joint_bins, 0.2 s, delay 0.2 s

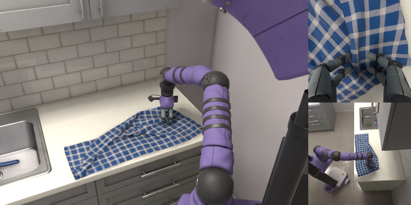R joints 94 61 45 70 -43 65 34, 254 -585 925, 0 -1 -100, 16 -99 1, 36, tips 18 -26 146, 18 26 146, -18 26 145, -18 -26 145. Torso joints 584. Camera 168 629 1860, 10 -82 -57, -99 -12 0

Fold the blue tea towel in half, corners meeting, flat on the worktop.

128 128 128 128 128 128 128 0 128 130 128 128 127 128 128 127 128 128 129 128 128
